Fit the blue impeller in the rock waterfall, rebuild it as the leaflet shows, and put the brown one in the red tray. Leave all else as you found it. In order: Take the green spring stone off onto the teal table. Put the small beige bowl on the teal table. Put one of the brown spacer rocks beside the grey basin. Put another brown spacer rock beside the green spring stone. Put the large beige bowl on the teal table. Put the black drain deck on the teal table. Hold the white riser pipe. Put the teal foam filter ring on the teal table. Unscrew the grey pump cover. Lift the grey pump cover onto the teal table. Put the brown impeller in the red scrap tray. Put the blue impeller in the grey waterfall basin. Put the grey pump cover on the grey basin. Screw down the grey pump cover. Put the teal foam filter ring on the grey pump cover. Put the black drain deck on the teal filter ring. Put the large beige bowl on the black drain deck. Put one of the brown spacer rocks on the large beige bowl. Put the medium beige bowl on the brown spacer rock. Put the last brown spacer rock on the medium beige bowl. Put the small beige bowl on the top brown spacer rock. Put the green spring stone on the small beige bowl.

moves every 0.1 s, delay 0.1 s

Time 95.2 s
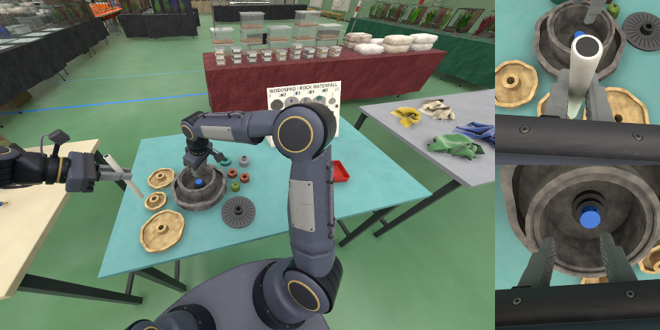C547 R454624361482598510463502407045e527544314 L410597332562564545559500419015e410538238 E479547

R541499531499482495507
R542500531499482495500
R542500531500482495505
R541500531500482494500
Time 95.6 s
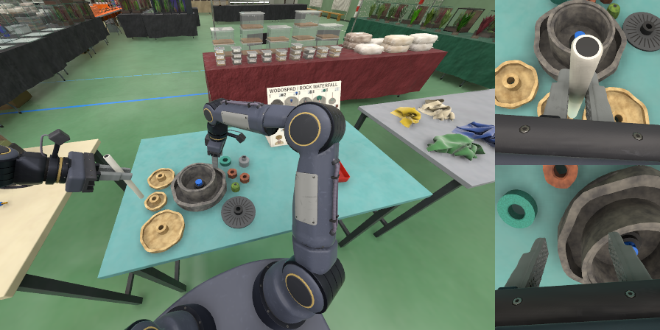C547 R473624376488599504492503400067e535548321 L410597332562564545559500419015e410538238 E479547

R541502532500481494503
R540509531500481494500
R537515527499482494500
R527520520500485495500
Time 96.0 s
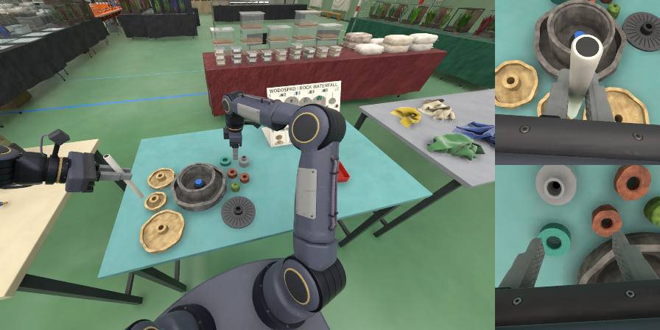C547 R487626388495600501516502401070e537552326 L410597332562564545559500419015e410538238 E479547

R517521513500488497500
R508513505
R503504501500498499500
hold
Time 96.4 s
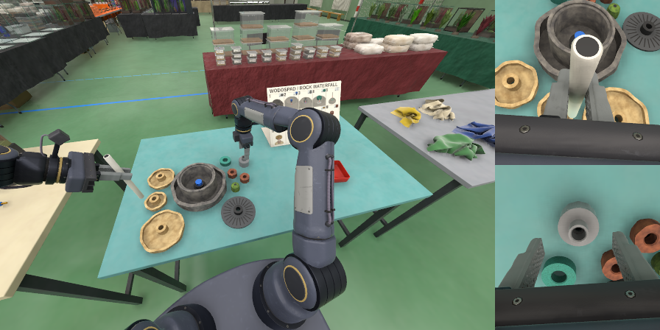C547 R496633394499600500533500405070e538556331 L410597331562564545559500419015e410538238 E479547

hold
hold
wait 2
R500499498
hold
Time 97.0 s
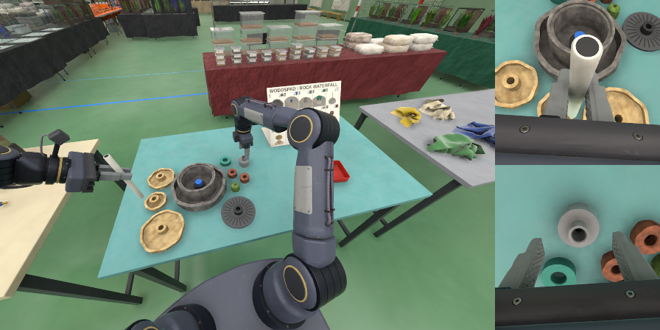C547 R495633394500600500533500406070e538556331 L410597332562564545559500419015e410538238 E479547

R500499499
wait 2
R500514499
R500528499
R501533499
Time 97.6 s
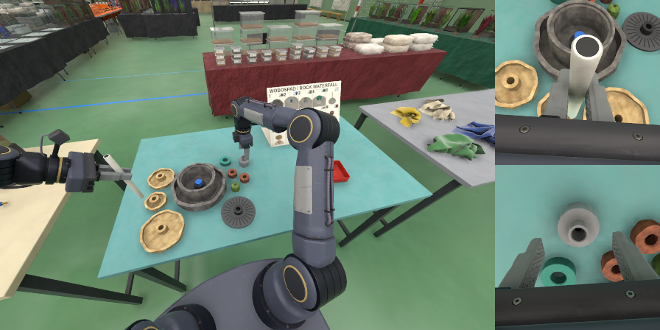C547 R495635394500600500533500406070e538557331 L410597332562564545559500419015e410538238 E479547

R501528499501500500460
R501516499501500500460
R501505499500500500460
R500499499500500501460
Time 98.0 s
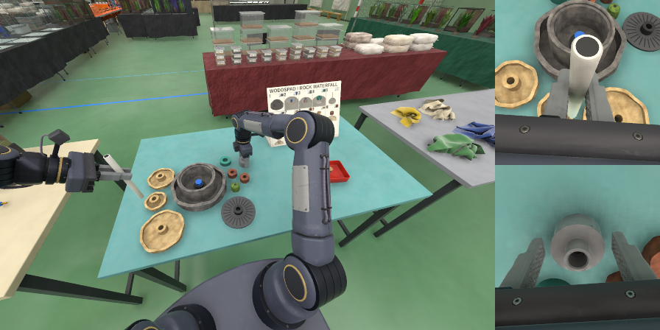C547 R495647394500600500533500406054e537560334 L410597331562564545559500419015e410538238 E479547

R500499499500500501460
R500499499500500500490
R501499500500500500490
R501494499500500500490
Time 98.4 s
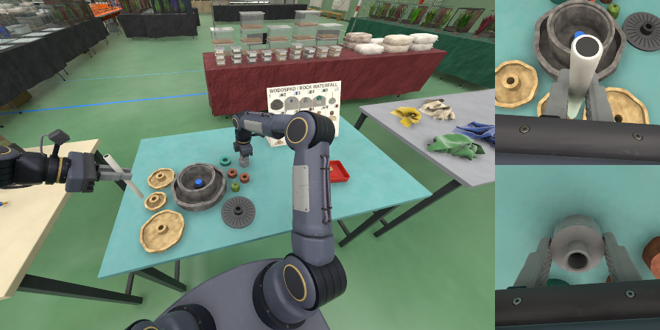C547 R495647394500600500533500406051e537560334 L410597331562564545559500419015e410538238 E479547

R501488499
R500483499
R500480499500498500500
R500471499500489500500
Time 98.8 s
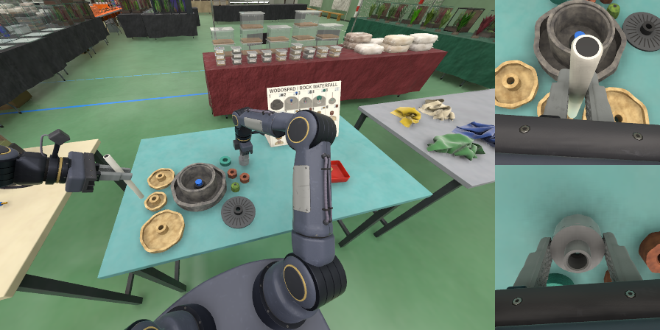C547 R495642394500600500533500406051e538558332 L410597331562564545559500419015e410538238 E479547

R500461499500478500500
R497454496500468500500
R491456492500462500500
R478470482500460500500
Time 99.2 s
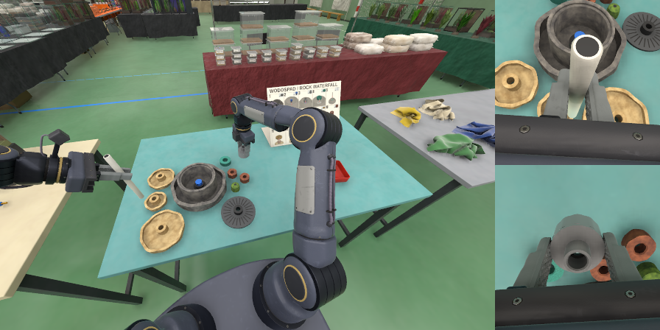C547 R494626393500600500564500423051e539555329 L410597331562564545559500419015e410538238 E479547

R467487473500461500500
R461496468500462500500
R460498468500464500500
R459499466500464500500
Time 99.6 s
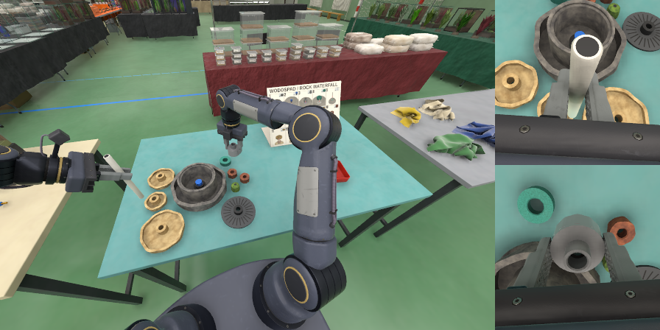C547 R483620384500600500593500463051e537553328 L410597332562564545559500419015e410538238 E479547

R459500467500464500500
R460499467500464501500
R459500467500463501500
R460500468500462500500
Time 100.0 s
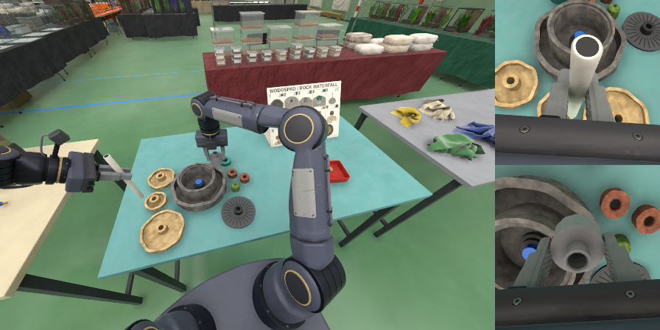C547 R465620370500600500599500515051e530554327 L410597332562564545559500419015e410538238 E479547

R464501471500463500500
R472506477500470501500
R484511485500480501500
R493508493500490501500
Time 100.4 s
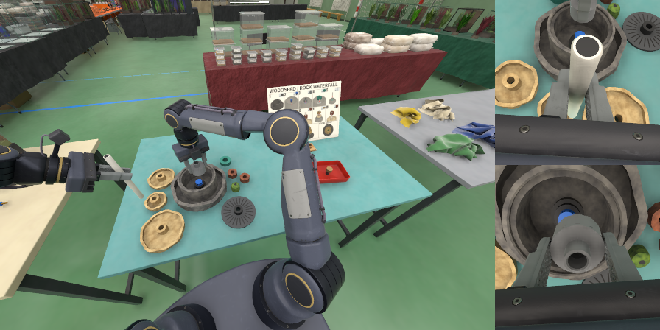C547 R449622358500600500576500565051e522557329 L410597332562564545559500419015e410538238 E479547

hold
R501499499500500500500
hold
R501502500
R501516500
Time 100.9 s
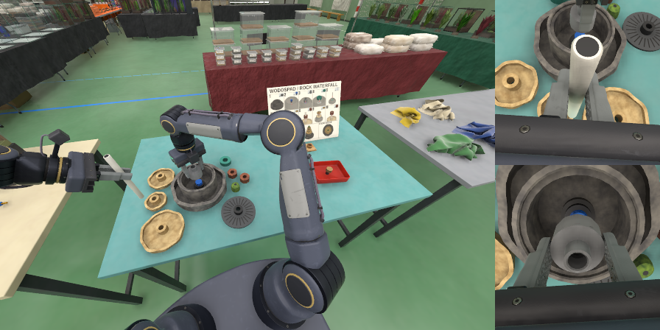C547 R448624356500600500572500569051e521557329 L410597332562564545559500419015e410538238 E479547

R502530500
R502534499
R501529499
R501519499
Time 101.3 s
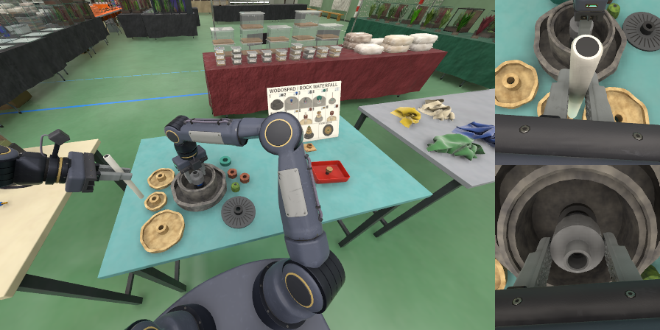C547 R448636357500600500572500569051e520560331 L410597332562564545559500419015e410538238 E479547

R501511500500503500500
R501505500500522500500
R501501499500543500500
R501501499500555500500
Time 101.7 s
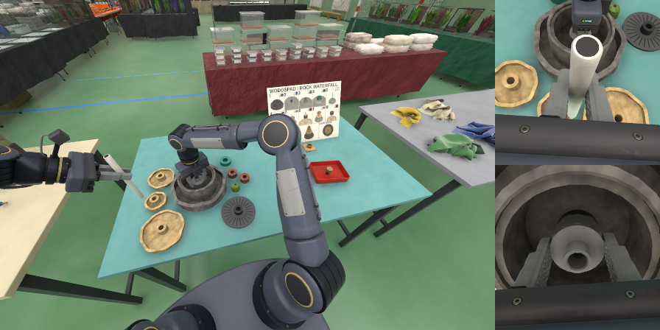C547 R448640357500600500580500560051e520561332 L410597332562564545559500419015e410538238 E479547

R501501499500558500500
R501501499500557500500
R501501499500557500500
R501501499500558500500
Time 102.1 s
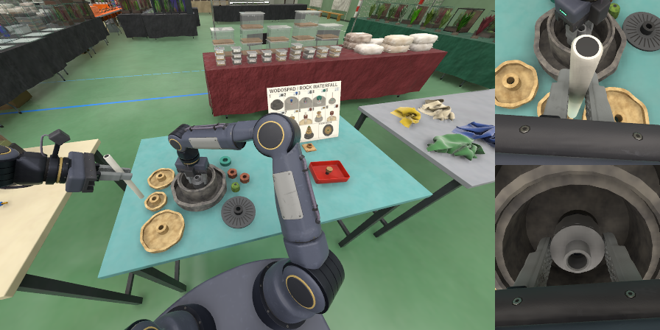C547 R448640357500600500599500484051e517557328 L410597332562564545559500419015e410538238 E479547

R501501499500557500500
R501501499500556500500
R501501499500556500500
R501501499500557500500
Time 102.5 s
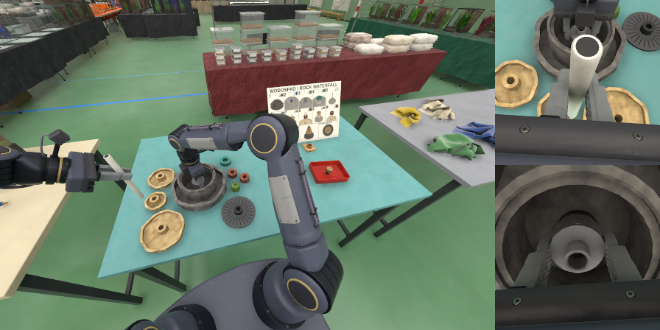C547 R448640357500600500546500411051e513553322 L410597332562564545559500419015e410538238 E479547

R501501499500557500500
R501501499500556500500
R501501499500558500500
R501501499500558500500
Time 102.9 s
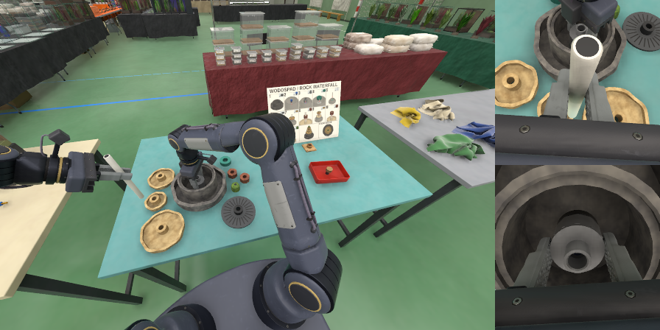C547 R448640357500600500477500403051e510552318 L410597332562564545559500419015e410538238 E479547

R501501499500558500500
R501501499500557500500
R501501499500556500500
R501501499500557500500
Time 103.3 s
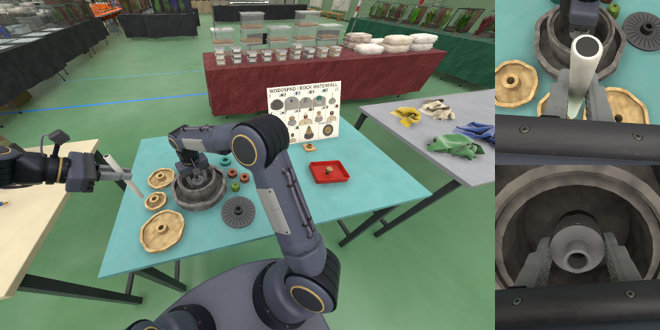C547 R448640357500600500408500460051e504550312 L410597332562564545559500419015e410538238 E479547

R501501499500554500514
R501501499500535500511
R501501499500514500500
hold
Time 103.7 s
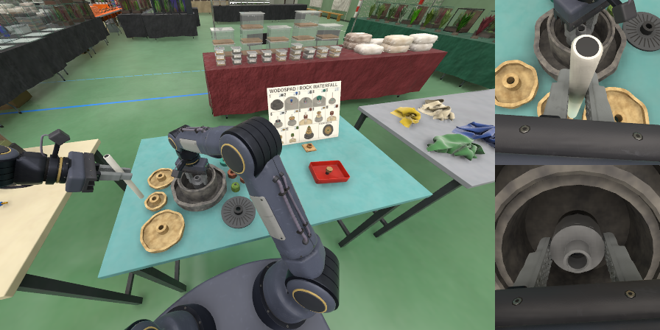C547 R448640357500600500402500519051e501550309 L410597332562564545559500419015e410538238 E479547

hold
hold
R501498499500496501500
R501499499500477501500
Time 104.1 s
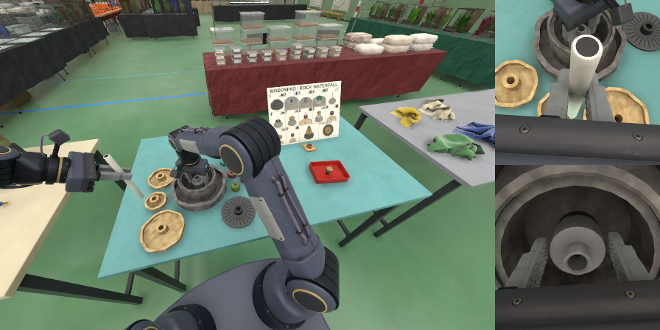C547 R448641357500600500402500521062e501550308 L410597332562564545559500419015e410538238 E479547

R501499500500456500500
R501499500500445500500
R501499500500443500500
R501500499500443500500
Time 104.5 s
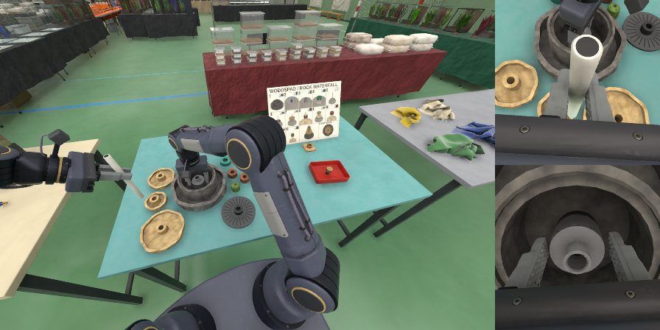C547 R448641357500600500405500469062e505550312 L410597332562564545559500419015e410538238 E479547

R501499499500443500500
R501499500500444500500
R501499500500443500500
R501500499500443500500
